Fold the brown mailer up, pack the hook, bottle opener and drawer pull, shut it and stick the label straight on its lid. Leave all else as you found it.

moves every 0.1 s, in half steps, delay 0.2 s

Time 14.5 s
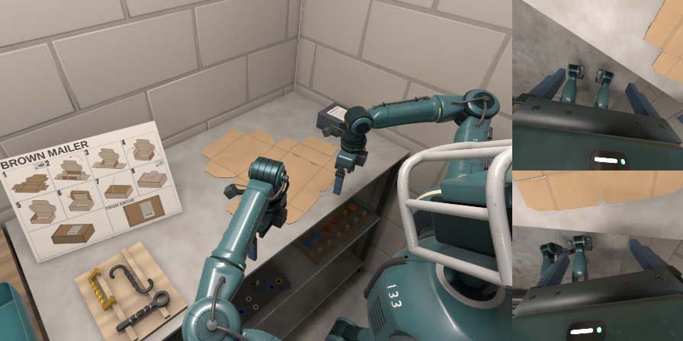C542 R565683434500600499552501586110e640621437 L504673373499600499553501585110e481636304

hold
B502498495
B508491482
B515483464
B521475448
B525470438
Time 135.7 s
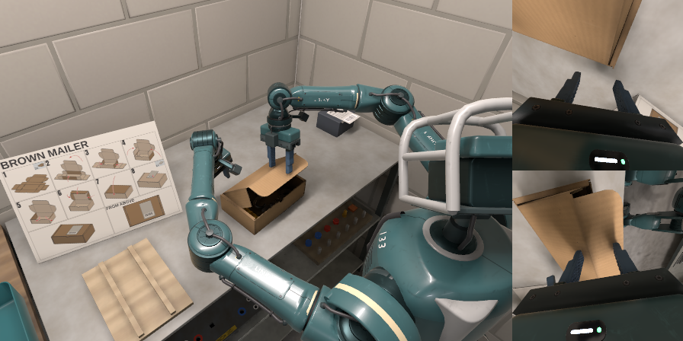C542 R516670434505597476572480434054e588621443 L471690440509596525432525430060e477646352

R498512505521504520500 L529522502
R496514506523506525500 L514510497500500500500
R492518507522504524500
R489524511519504521500
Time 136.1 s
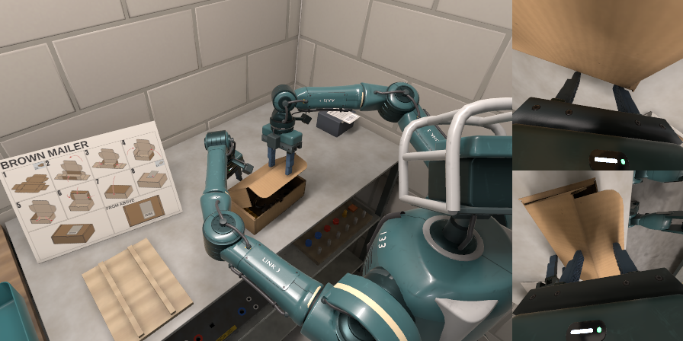C542 R516671434497599484572491432055e593619444 L479697443511597520432522430060e481648358

R488528513514502514500
R486532514e496506501
R487536511e491508499
R494536507507502508500e503502503
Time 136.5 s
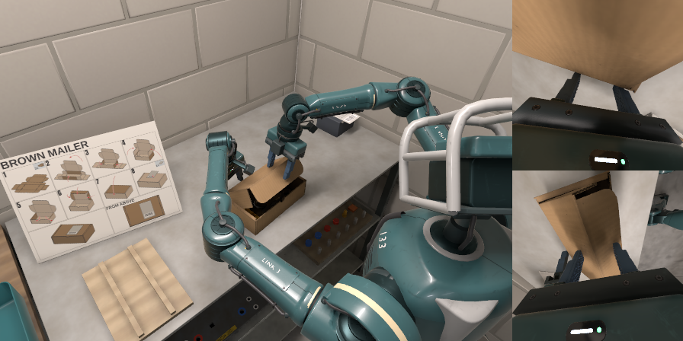C542 R514676436483598497570511430055e598617446 L480697443511597520432522430060e481649358

R502534499517504515500
R507530497521504522500
R509530495524504523500
R510528494522506524500
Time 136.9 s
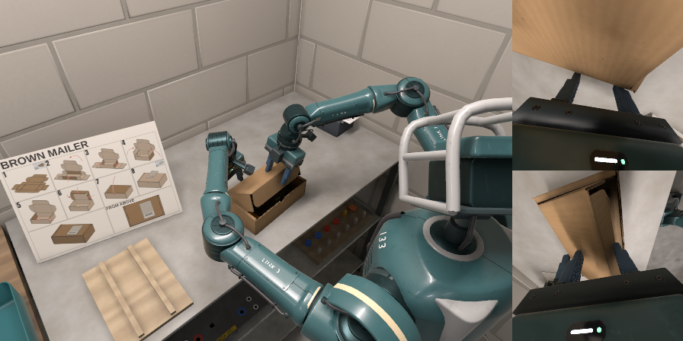C542 R513682437477597503569519430055e599616446 L480697443511597520432522430060e481649358

R511522489517504517515
R512514487507502502500
R511510485498500488500
R509504486494498485500
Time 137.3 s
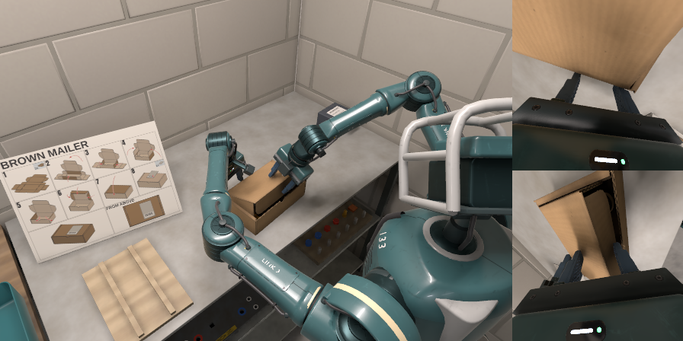C542 R515687435462591519562540432056e604612445 L480697443511597520432522430060e481649358

R514506482491498482513
R521510477485498478500
R523514476478496476500
R520518479475496475500
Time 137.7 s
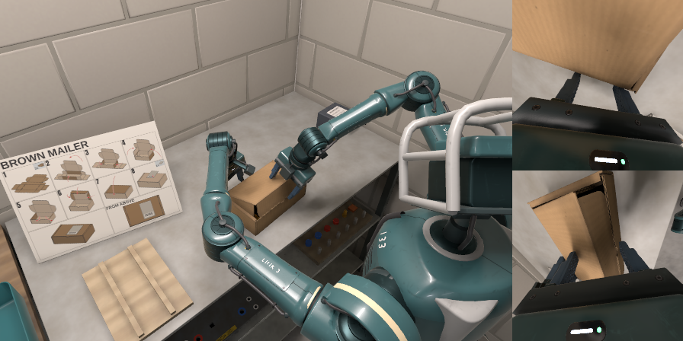C542 R518688433470594517565533432081e602612445 L480697443512597520432522430060e481649358

R516522485476496477500
R509526490481498479500
R506526493486498486500
hold
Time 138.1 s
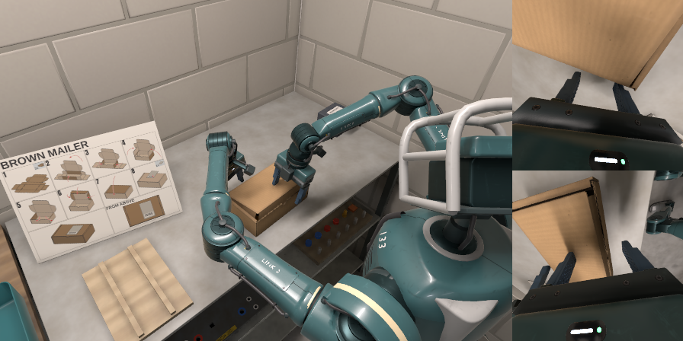C542 R521691429485599502570512430084e600617447 L480697443512597520432522430060e481649357

hold
R501502497
hold
R502490499 L496492500
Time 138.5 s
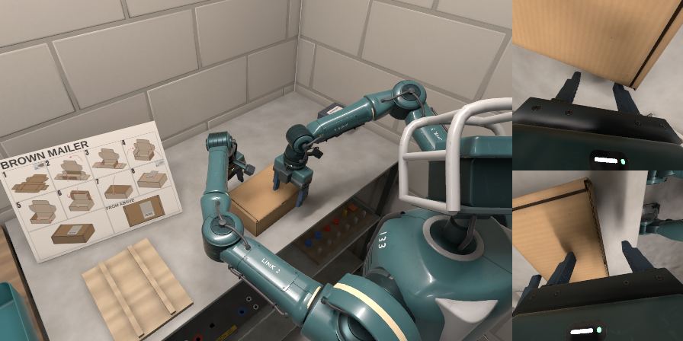C542 R522694428491600496571504430084e598620448 L480697443512597520432522430060e481649357

R503460501e507478491 L482472498
R512434515502500499460 L472446494
R536434544505500502460 L472424483501504502500
R561450573507502506460 L479422469504512505470
R576464591509502507467 L490436459510528509500
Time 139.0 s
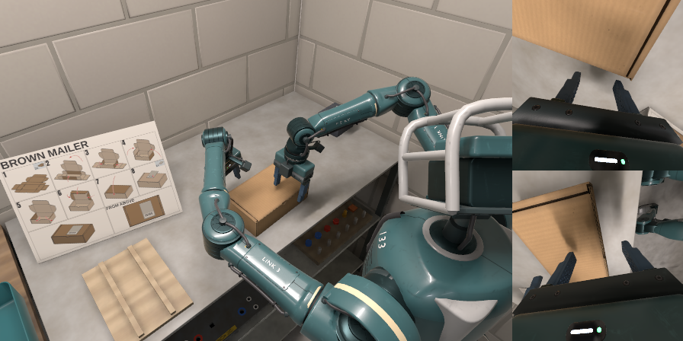C542 R523687429491600497571504430083e600616446 L477692442512597520432522430060e481646358

R581470593511502506500 L498456451514542514500
R582472595511502506500e601502512 L504474449517550515500
R583472597511502506500e597508505 L509484451517552517500
R583472597511500506500e593516502 L510488453517552517500
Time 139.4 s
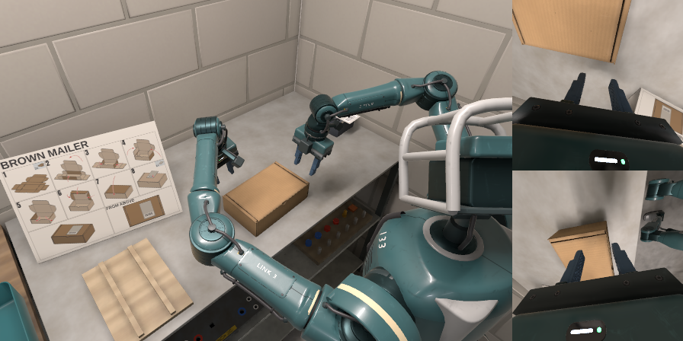C542 R538678447486599503570512430047e620615451 L474678434510597524419522445039e475640348

R583476597510500505500e586522501 L510488455517550517500
R583478597511502506500 L512486453517550515500
R583482597511502506500 L512486453517552515500
R582488595511502506500 L512488453515552516500
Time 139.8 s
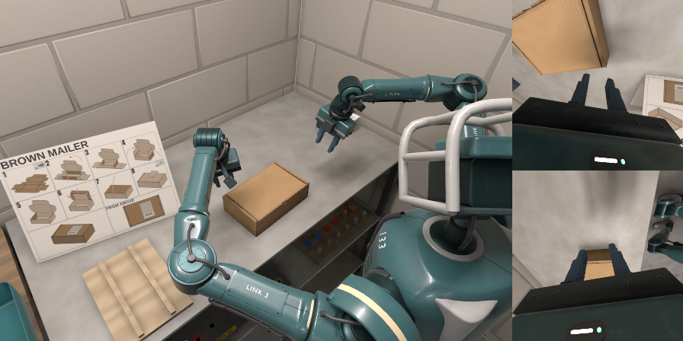C542 R555672467481598511569521431041e640618452 L476675424508594533403515482030e469642333

R579492592511502506500 L512488454517550517500
R578494590510502505500e552528490 L512486453517550517500e491506439
R578496590510502505500e545526489 L510486453517552517500
R579498592511502506500e539530491 L510486453517552517500
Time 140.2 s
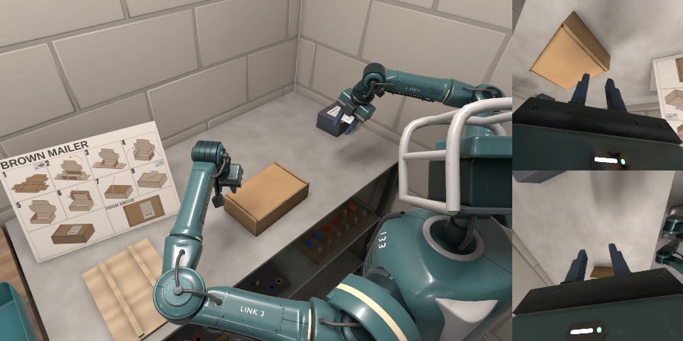C542 R574669490475595519567531432041e658627451 L478671413511590542403500525030e465644317

R579502592511502506500e535530491 L510490460514544514500
R579500592511502506500e527522492 L507492478507524508500
R579498592511502506500 L502498495
R579500592511502506500
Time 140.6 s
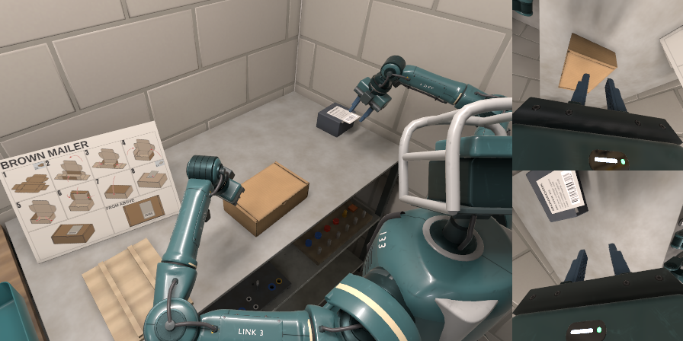C542 R588669507472592525565538434041e664632449 L480669405516587547416487553030e464646308

R566500577510502505500
R537500541
hold
hold
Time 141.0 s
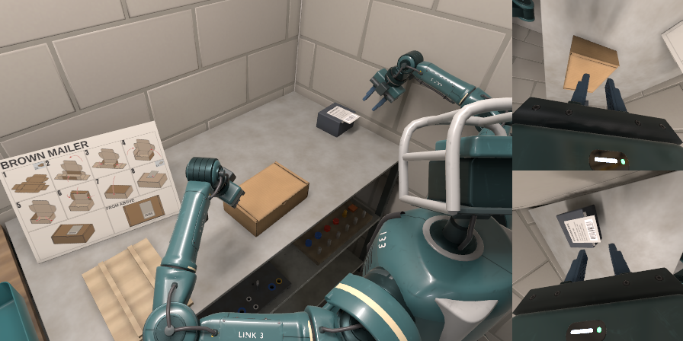C542 R604668525468589532562546436041e667636449 L481669404517586548418485555030e464646307

hold
hold
R498524501514500514500
R494548500527500526500
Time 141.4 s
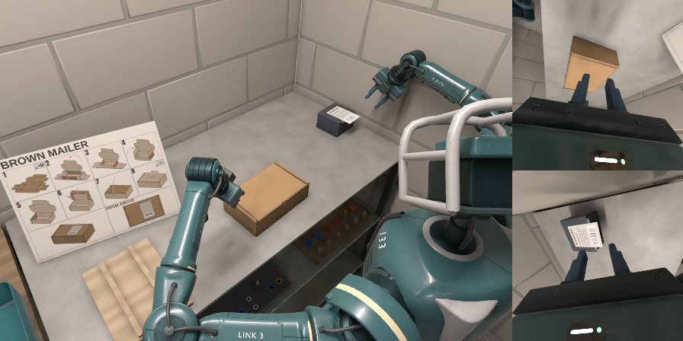C542 R606668527468589533562546436041e667636449 L481669404517586547418485555030e464646307

R497558499532500533500
R495552498534498532500
R492550501533498530500
R488550507528500528500
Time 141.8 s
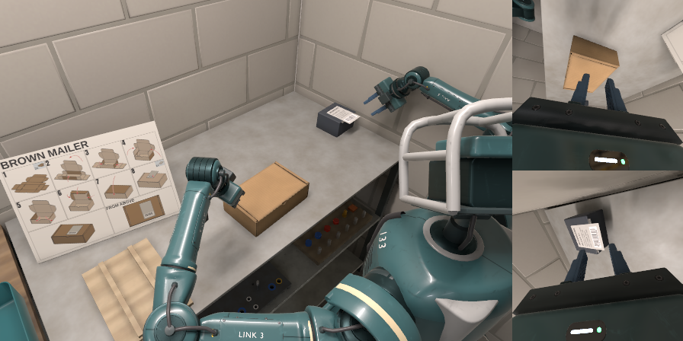C542 R605677527453574548551567447041e680650442 L481669404517586547418485555030e464646307

R481542516522500524500
R475532523517500517500
R474520527510500509500
R476512527
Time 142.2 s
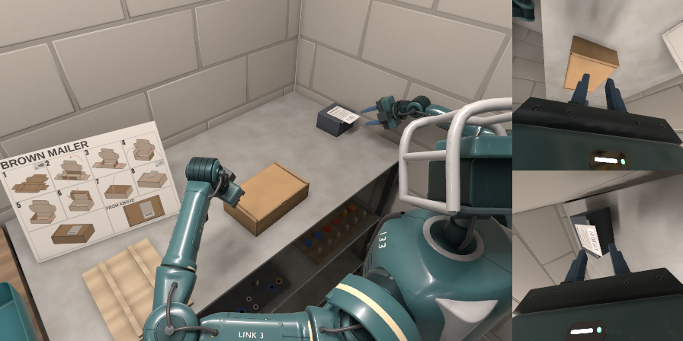C542 R602686528442555559538583460041e683655438 L481669404517586547418485555030e464646307

R475506525
R479506523500500500460e476492522
R487504516
hold
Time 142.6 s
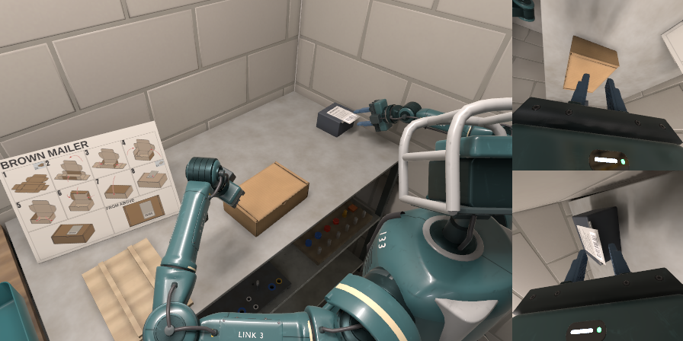C542 R597689534439550562535586464041e678651443 L481669404517586547418485555030e464646307

hold
hold
hold
hold
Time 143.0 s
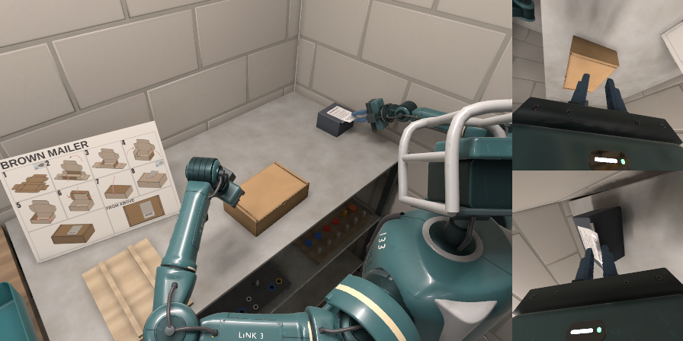C542 R595690536439550562535586464011e676651445 L481669404517586548418485555030e464647307

hold
hold
hold
hold
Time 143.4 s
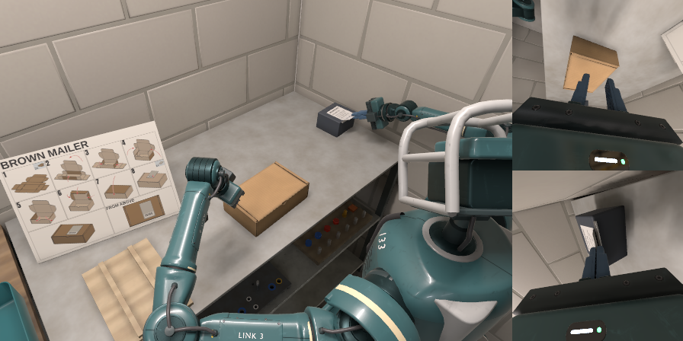C542 R595689536439549562534587465000e676651445 L481669404517586547418485555030e464647307

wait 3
R504494494
R508478493
R510456487
R510446487
R510442487
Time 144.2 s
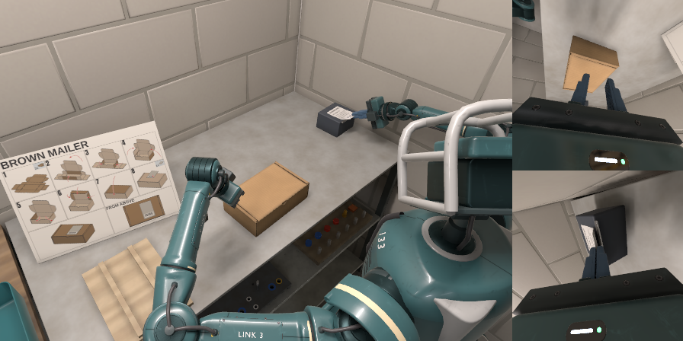C542 R595687536439550562535587464000e677651444 L480669404517586547418486555030e464647308

R513440484
R503442469
R485448450
R457470433
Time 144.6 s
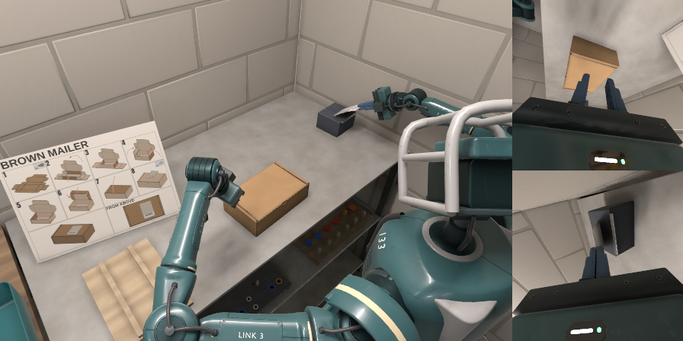C542 R598675533440550562535586464000e680652441 L481669404517586547418485555030e464647307

R434492423
R423504418
R421504417
R421504417
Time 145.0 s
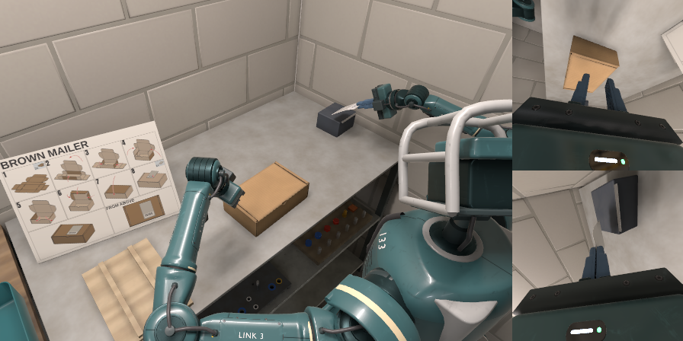C542 R590668519440550562535586464000e682653440 L481669404517586547418485555030e464647307

R421504417
R422504416500502500500
R422504416e453460533
R421504417
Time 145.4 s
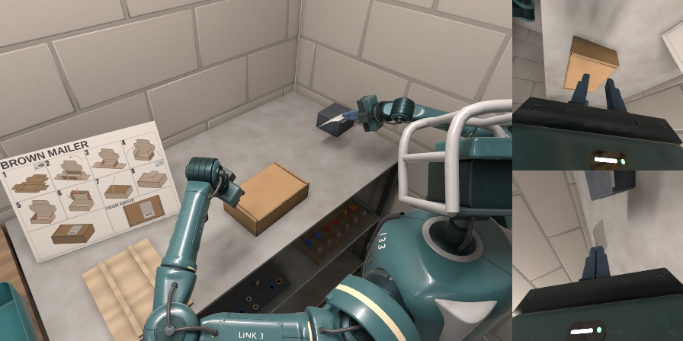C542 R574669502440550562535586464000e678650443 L481669404517586547418485555030e464647308

R421502417
R422506416
R422504416
R422504416e398462531
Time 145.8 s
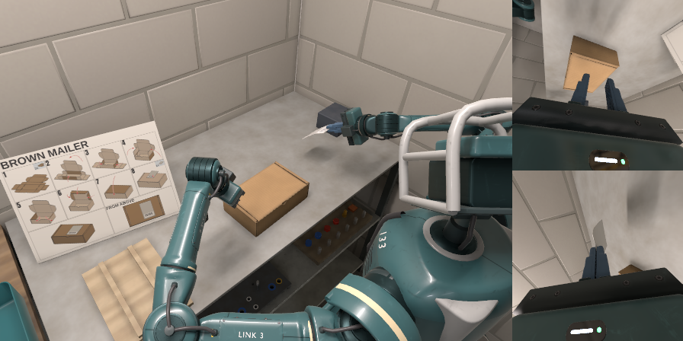C542 R557670484440550563535586464000e665642451 L481669404517586547418485555030e464646307

R421504417e387458523
R421504417501500502500e379460515
R422504416e376468506
R422502416e374474495
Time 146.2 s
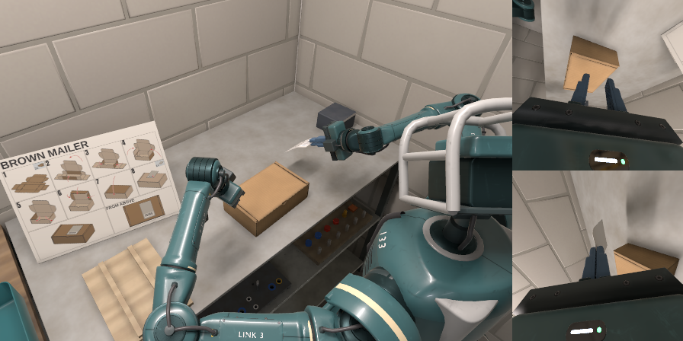C542 R541671466440551562535586464000e644634458 L481669404517586547418485555030e464646307

R422504416e374480485
R422504416e376484473
R428504421e386488467
R454502449
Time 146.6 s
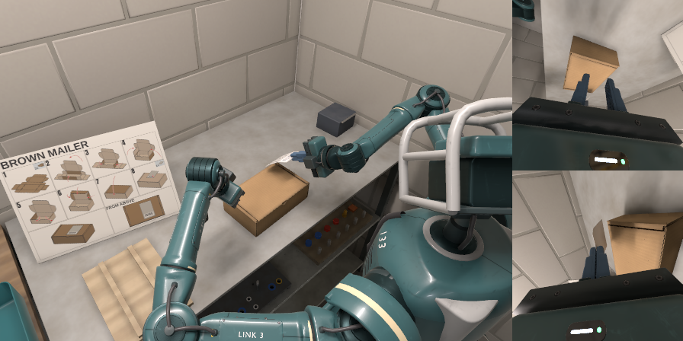C542 R525671448440550563535587464000e617628457 L481669404517586547418485555030e464646307

R485502482498500501500
hold
hold
R499516503
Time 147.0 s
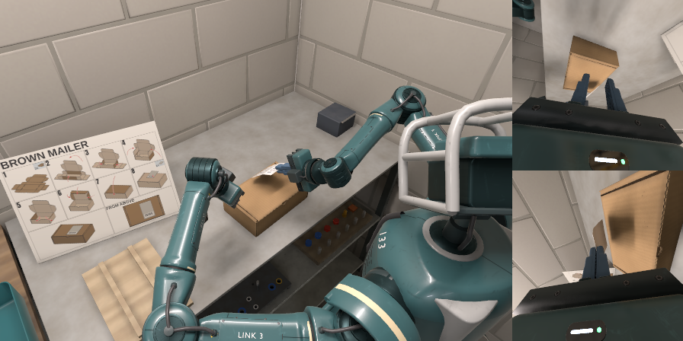C542 R515672437440550563535586464000e601626452 L480669404517586547418485555030e464646307

R497532503
R502538499
R507532495
R511528489
